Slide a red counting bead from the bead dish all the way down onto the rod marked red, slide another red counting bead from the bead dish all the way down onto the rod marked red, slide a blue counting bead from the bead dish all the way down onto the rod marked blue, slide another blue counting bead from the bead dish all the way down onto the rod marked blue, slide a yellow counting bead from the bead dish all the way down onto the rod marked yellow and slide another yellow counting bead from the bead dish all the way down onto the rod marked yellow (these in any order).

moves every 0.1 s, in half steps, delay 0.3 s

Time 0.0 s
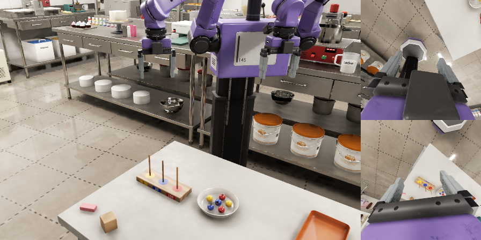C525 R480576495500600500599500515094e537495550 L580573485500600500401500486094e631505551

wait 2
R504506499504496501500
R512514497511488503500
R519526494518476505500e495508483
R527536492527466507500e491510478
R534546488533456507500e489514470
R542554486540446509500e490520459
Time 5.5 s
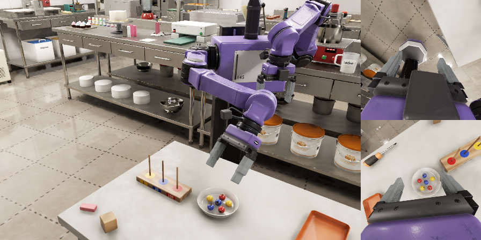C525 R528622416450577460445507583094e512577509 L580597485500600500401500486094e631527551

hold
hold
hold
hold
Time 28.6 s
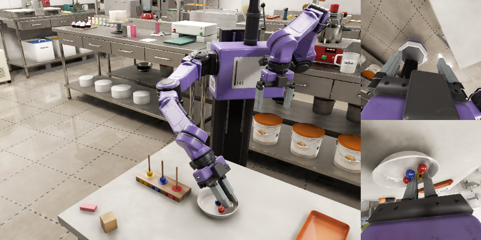C525 R537645413552576460572486568019e489597516 L580600485500600500401500486094e631532551

R477406513499492517500
R450398529496480537500
R422406546496468556500
R399430559495456568500e459448525
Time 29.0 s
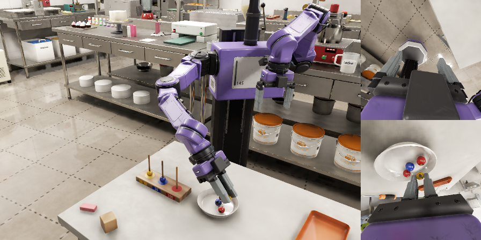C525 R536639413551576461571488569019e488595516 L580600485500600500401500486094e631532551

R388452567499450575500e462458526
R385472570504448578500e466470525
R385482570509446579500
R385488570515444577500
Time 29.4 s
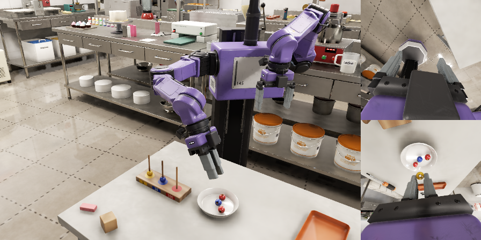C525 R524624420533588465558510581019e483585519 L580600485500600500401500486094e631532551

R383490568520442573500
R383492568526442572500
R385494568529444571500
R390498566533446568500e474498524
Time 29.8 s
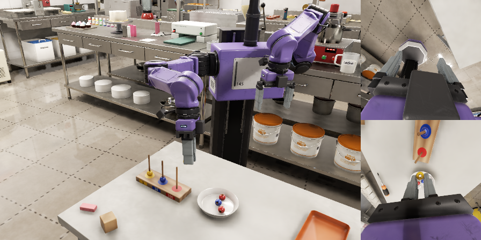C525 R505621432501597475523524594019e476580523 L580600485500600500401500486094e631533551

R399504561533452561500e475504522
R422512546528464546500e480512516
R445518533522476531500
R472516517513486517500
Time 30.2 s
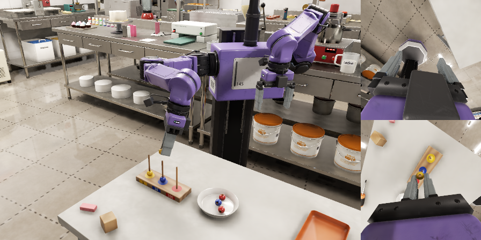C525 R486620443470594485485511598019e472578528 L580600485500600500401500486094e631533551

R488510508
hold
hold
hold
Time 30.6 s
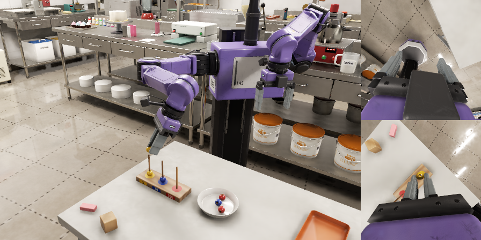C525 R477623448456589490470495595019e469579530 L580600485500600500401500486094e631532551

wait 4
R500500500502496506500
R498504501505490515500
R498508501506486519500
R498512501505488515500
R498512501
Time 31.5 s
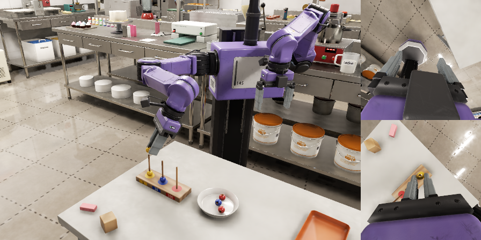C525 R477623448455589491469494595019e469580530 L580600485500600500401500486094e631532551

R500512500
R501514502
R501514502
R500512500
